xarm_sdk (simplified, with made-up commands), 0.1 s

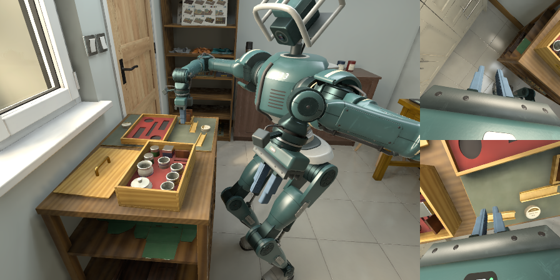R 375 -285 125, 0 0 -100, -47 -88 0, 14. L 387 378 232, 34 0 -94, -1 -100 -1, 26. Base. Camera 638 694 578, -33 -81 -49, -93 37 1
right.set_servo_cartesian([374.6, -284.8, 124.6, -179.9, -0.1, -28.2])
right.set_gripper_position(106)
left.set_servo_cartesian([386.8, 377.7, 231.7, -179.7, -20.0, -0.5])
left.set_gripper_position(204)
base.move(0.0, 0.0, 0.0)

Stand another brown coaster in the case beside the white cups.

right.set_servo_cartesian([357.9, -336.9, 123.8, -180.0, -0.1, -27.8])
left.set_servo_cartesian([386.8, 377.7, 231.7, -179.6, -20.0, -0.5])
base.move(-0.1, 0.0, 0.0)
